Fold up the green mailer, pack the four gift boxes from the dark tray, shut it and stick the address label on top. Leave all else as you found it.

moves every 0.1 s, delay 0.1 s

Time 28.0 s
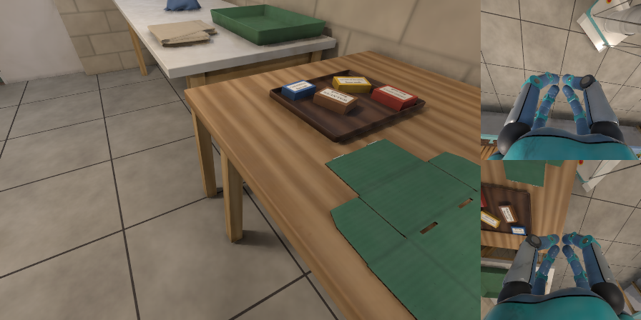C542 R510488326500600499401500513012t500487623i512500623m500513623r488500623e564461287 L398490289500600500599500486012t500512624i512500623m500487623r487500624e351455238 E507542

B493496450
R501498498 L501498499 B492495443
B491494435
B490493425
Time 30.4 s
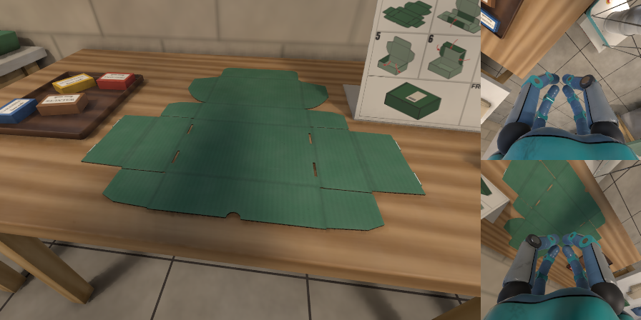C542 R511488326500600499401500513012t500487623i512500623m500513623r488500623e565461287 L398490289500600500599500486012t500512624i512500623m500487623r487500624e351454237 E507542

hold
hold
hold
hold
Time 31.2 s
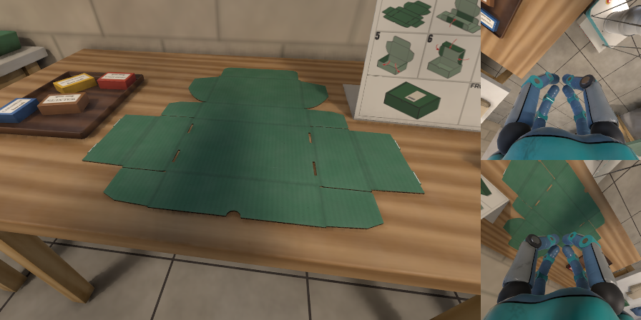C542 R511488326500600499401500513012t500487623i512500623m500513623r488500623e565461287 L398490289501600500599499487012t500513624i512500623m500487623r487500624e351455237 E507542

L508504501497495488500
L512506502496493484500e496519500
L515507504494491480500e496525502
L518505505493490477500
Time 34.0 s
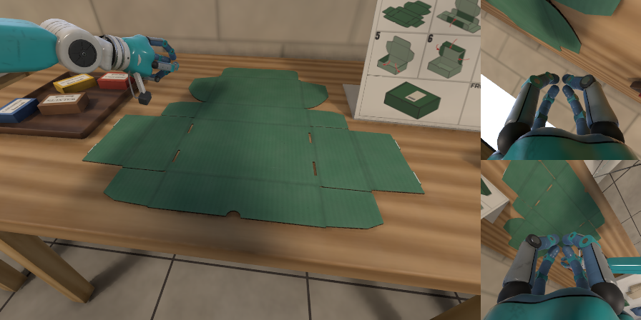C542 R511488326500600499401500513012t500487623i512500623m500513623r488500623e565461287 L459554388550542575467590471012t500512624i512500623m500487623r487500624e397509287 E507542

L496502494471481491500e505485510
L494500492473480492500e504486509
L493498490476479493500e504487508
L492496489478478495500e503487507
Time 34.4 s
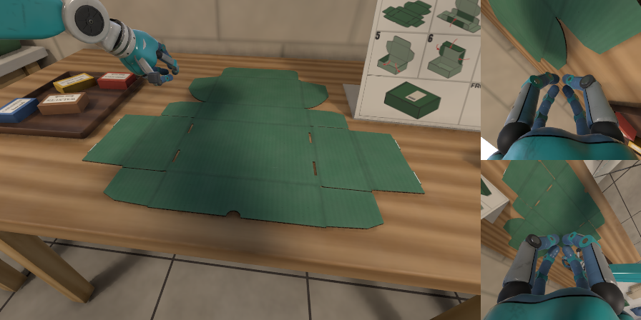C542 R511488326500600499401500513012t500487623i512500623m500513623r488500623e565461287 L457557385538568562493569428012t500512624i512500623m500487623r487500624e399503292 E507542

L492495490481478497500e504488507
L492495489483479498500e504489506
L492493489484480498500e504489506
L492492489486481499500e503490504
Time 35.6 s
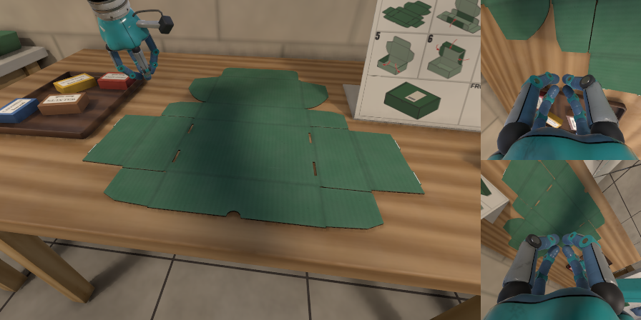C542 R511488326500600499401500513012t500487623i512500623m500513623r488500623e565461287 L447552373505595532559523422012t500512624i512500623m500487623r487500624e403493297 E507542

hold
hold
hold
R501500500500501500500
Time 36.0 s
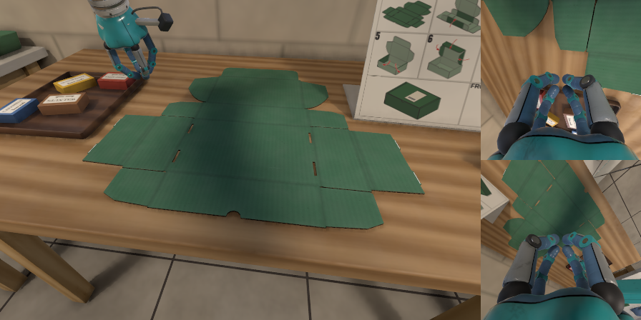C542 R511488326500600499401500513012t500487623i512500623m500513623r488500623e565461287 L447552373505595530561521423012t500512624i512500623m500487623r487500624e403492297 E507542

R506508508501505501500
R516523521504512503500
R530542535506520505500
R545559544508526505500e535532497
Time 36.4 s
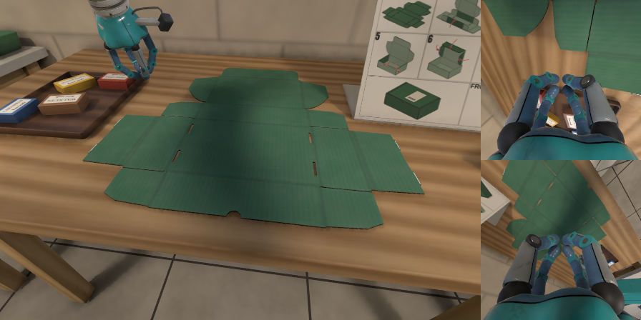C542 R514493330498600502402498521012t500487623i512500623m500513623r488500623e568464287 L447552373505595530561522423012t500512624i512500623m500487623r487500624e403492297 E507542

R558572546510530504500e541538492
R568579541512530503500e543541488
R573579531512527501500e542539484
R571572519511523500500e538536481
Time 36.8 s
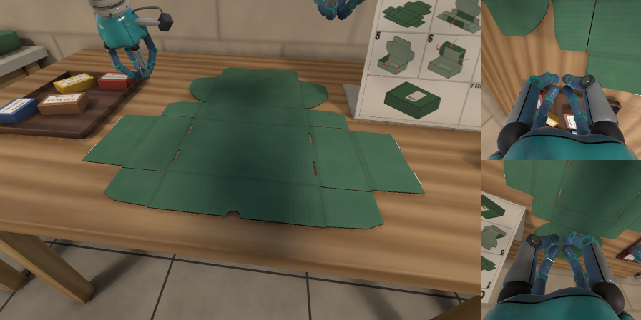C542 R538524350496598517420487559012t500487623i512500623m500513623r488500623e584480284 L447552373505595530561522423012t500512624i512500623m500487623r487500624e403492297 E507542

R560559509509517499500e530530482
R543541502506511499500e521520486
R522520499504506499500
R507505499
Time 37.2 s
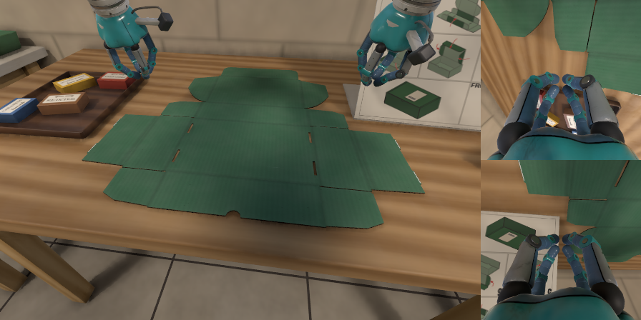C542 R564550355503596529438479576012t500487623i512500623m500513623r488500623e597492277 L447552373505595530560522423012t500512624i512500623m500487623r487500624e402492297 E507542

hold
hold
R499517498 L501517501502501500500
R499535496 L502534502503501500500
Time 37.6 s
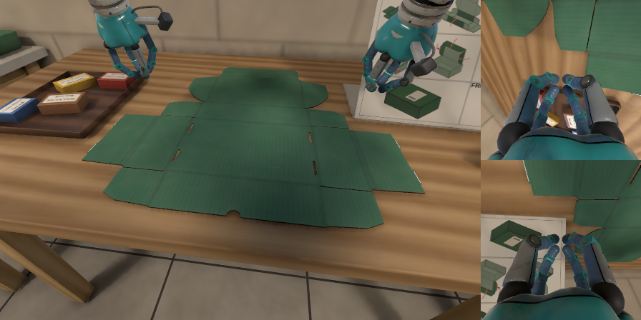C542 R566551355505595531440478577012t500487623i512500623m500513623r488500623e598493276 L447551373505595530561522423012t500512624i512500623m500487623r487500624e402492297 E507542

R500539495 L501539501
R501532496500500500500 L501532501502500500500e510513498
R500525497 L500526498
R499519498 L500518498
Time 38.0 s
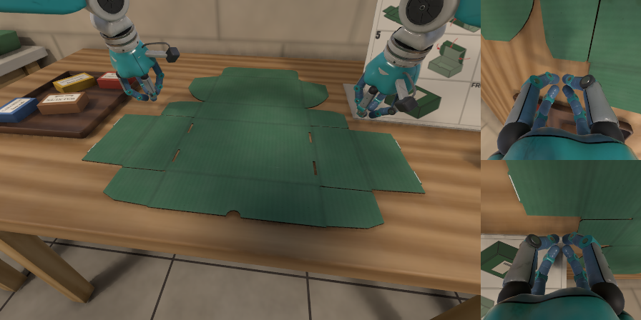C542 R566567354504595530440478577012t500487623i512500623m500513623r488500623e595500274 L448567374505594533560524424012t500512624i512500623m500487623r487500624e407499296 E507542

R500510498 L500510498
Lt500501500
hold
Ri502500501 Lr499500500
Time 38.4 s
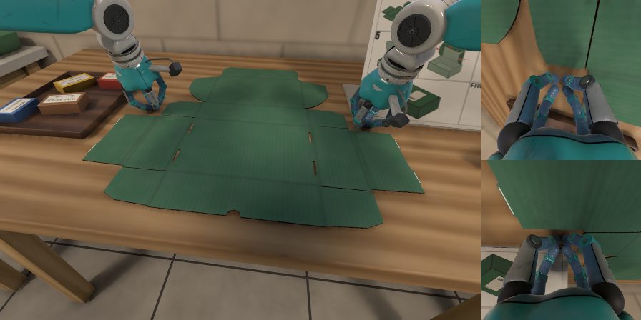C542 R566572354504595531440478577010t500489622i512500622m500513623r488500623e593503274 L448572374505594534560524424010t500511623i512500623m500487623r488500623e408502296 E507542

Rt500497502 L499502498t500502501
R499501494499501500500 L499502494499500500500t500503501
R499502488498501500500t500496502 L499501488498500501500
R499502482497500501500t500495502i503500502 L498501482497500501500t500505502
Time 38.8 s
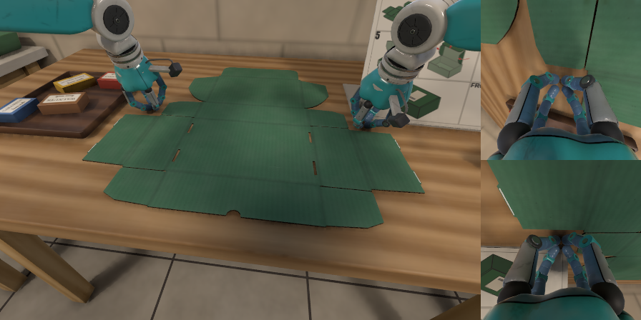C542 R566572353505595531440478577009t500490622i511500622m500513623r488500623e594503274 L448572373505594534560524424009t500510622i512500623m500487623r489500622e408502295 E507542

R500501478496500501500t500494503 L499501478496500501500r497500501
R500501475496500500500t500494503i504500502 L499501475495500501500t500505503r497500502
R500502473495500500500t500494503i504500502 L499501472495500501500t500506503r497500502
R500502470495500501500t500493503i504500502e516500491 L498501470495500501500
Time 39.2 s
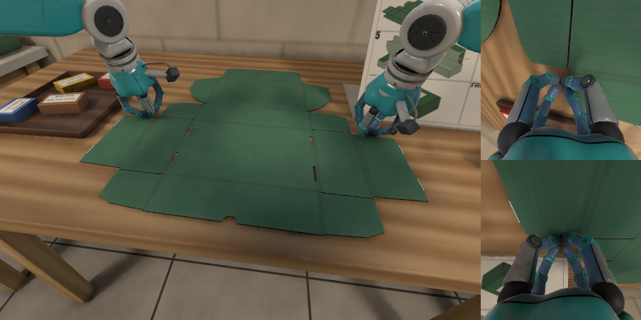C542 R565572345504596527440481578010t500489622i511500623m500513623r488500623e599504271 L447572365504596529559521422010t500511622i512500623m500487623r488500622e402502293 E507542

R499502468495500501500 L498502468494500500500
R499503467494500501500i505500502 L498502467494500501500t500506502r497500501
R500503467494500501500t500493503 L498502466494500501500
R500503467494500501500 L499502467493500501500t500506503e487499493
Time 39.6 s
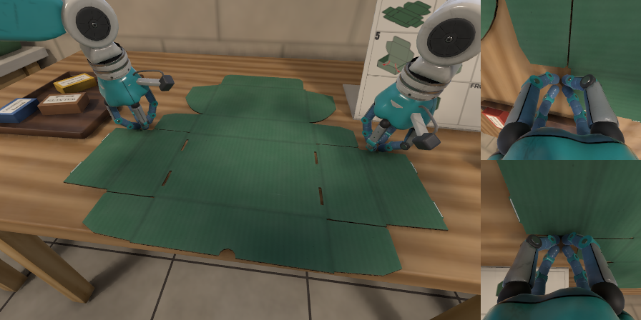C542 R565572333503598520440485579011t500488623i512500623m500513623r488500623e606504267 L447572352503597523559516421011t500512623i512500623m500487623r488500623e395503290 E507542

R500503467494500500500 L499502468493500501500t500506503r496500502e488498494
R500503469495500500500t500493503 L498502469494500501500
R499503471495500501500i505500502 L498502470495500501500
R500503473495500501500 L498502472495500501500t500506503
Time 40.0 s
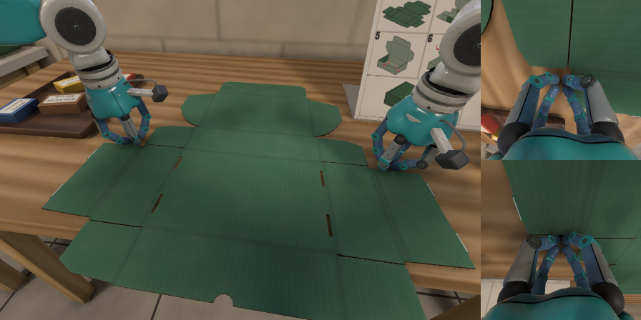C542 R564572320502599514440490580011t500488623i512500623m500513623r488500623e612505262 L446572339502599514559510420012t500512623i512500623m500487623r487500623e389502287 E507542

R500503475496500500500t500493503 L499503475495500501500
R500503479496501500500 L499503479496500501500
R500503483t500493502 L499502483497500501500r497500501
R500503489498500500500 L499502489
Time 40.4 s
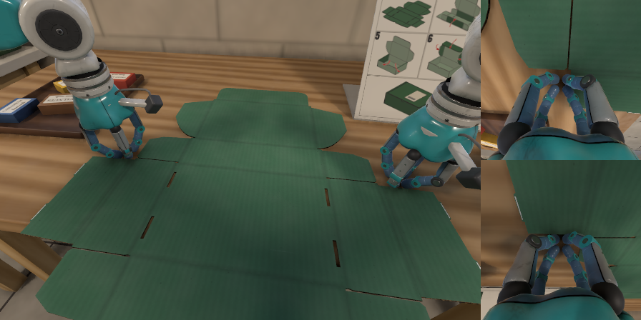C542 R564572311501600509441494580012t500488623i513500623m500513623r488500623e615505258 L446572329501600509559507419012t500512623i512500623m500487623r487500623e386502285 E507542

hold
L499502497499500500500
Rt500494503 Lt500506502
R501500497t500489502i509500501m500505500r495500500 L499499498r498500501
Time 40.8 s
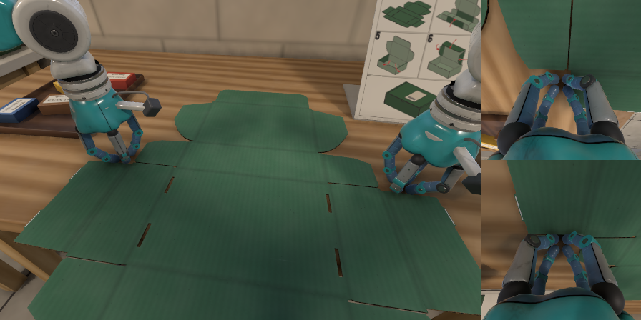C542 R564572309501600507441494580013t500486623i513500623m500513623r488500623e616505258 L446572327501600508559506419012t500513623i512500623m500487623r487500623e385502285 E507542

R500484498499498500500t500479501i520500500m500513500r486500500 L500484501499498499500
R496468500500493500500t500468499i530500498m500521500r479500500 L501468505499494496500r499500500
R486470497501480501500t500474498i527500499m500526500r473500501 L503471510498484487500t500498499r502500499
R476485490502467502500i521500499m500525500r475500500 L504487513497473479500t500495498
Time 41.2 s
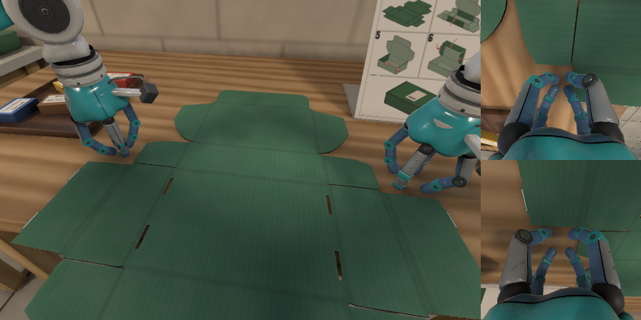C542 R563565309500600507437495578042t500467624i528500623m500522623r477500623e617502259 L446565328503600507562503422017t500518625i512500623m500487623r485500624e384500285 E507542

R471495487502460502500t500494500i511500500 L503498515494469476500e490509487
R470498487503459502500t500499500 L503501516492469475500
R471499487503459502500r496500500 L504502516490470475500
R471500486504459502500 L505503515488471475500
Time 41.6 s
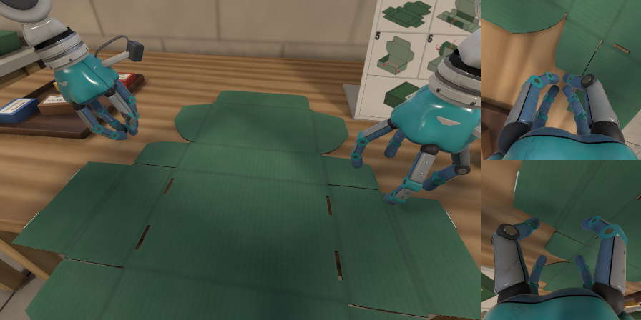C542 R551562305493599508406491533081t500452623i548500623m500546623r454500623e615500261 L448563335534594505585471456013t500513623i512500623m500487623r487500623e380503280 E507542

R471499487505460503500 L505502515485472475500
R471500487506460503500 L505503514482474475500
R470500487507460502500 L504503515480476475500
R471499487508460502500 L505503515478477475500
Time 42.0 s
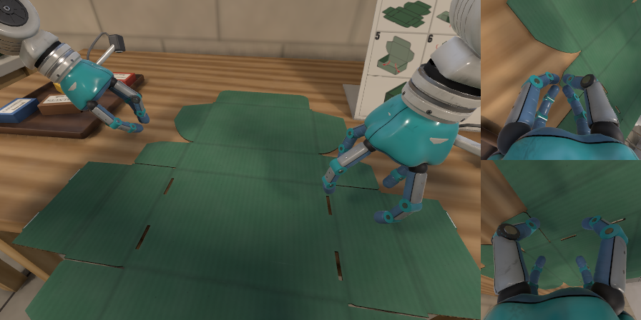C542 R538563299484598508405487471082t500452623i548500623m500547623r452500623e611500264 L451564342564576506576435503012t500513623i512500623m500487623r487500623e382512276 E507542

R471499487509460502500 L505503515476480475500
R471500487509461502500 L505503514475482475500
R471500487510462502500 L506503514474484475500
R472499487511462503500 L505503513474487477500
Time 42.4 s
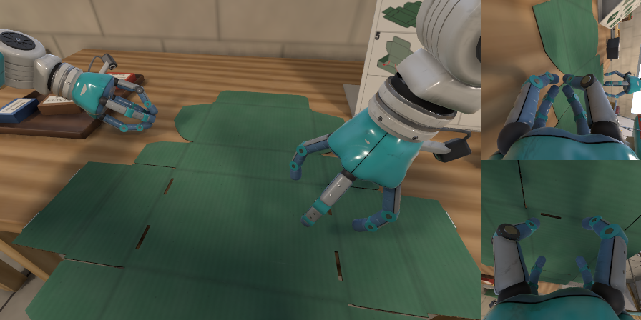C542 R525563294476597508439492421082t500452623i548500623m500547623r452500623e606500269 L454565349587550506540423550012t500513623i512500623m500487623r487500623e392519277 E507542

R472499487511462503500 L504501508484492485500
R472500487512462502500 L502500502494497495500
R471500487514462502500 L499499499
R470499486515462502500
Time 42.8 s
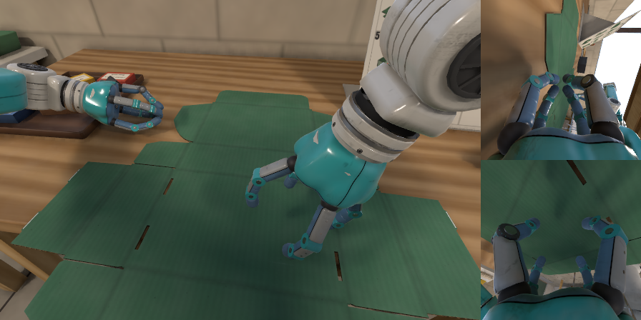C542 R512563289467594508492506400082t500452623i548500623m500547623r452500623e599499273 L456566353595530507516433572012t500513623i512500623m500487623r487500623e403520282 E507542

R471499487515462503500
R473500488514464503500
R483500492509477501500
R493498496504491500500
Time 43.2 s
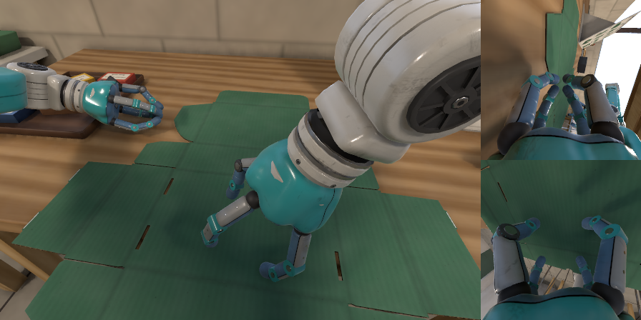C542 R500564283459591507545527415082t500452623i548500623m500547623r452500623e591496278 L456566353595531507516433572012t500513623i512500623m500487623r487500623e403520282 E507542

hold
hold
R501505500 L501499498
R502511500499501501500
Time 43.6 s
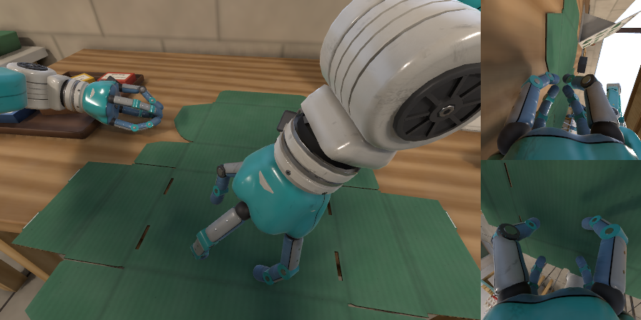C542 R498563283459591507552530420082t500452623i548500623m500547623r452500623e589496279 L456566353595531507517433572012t500513623i512500623m500487623r487500623e403520282 E507542

R502513499 L501499498
R501511499501501500500
R500507497509500498500
R500506494517500497500i500500501
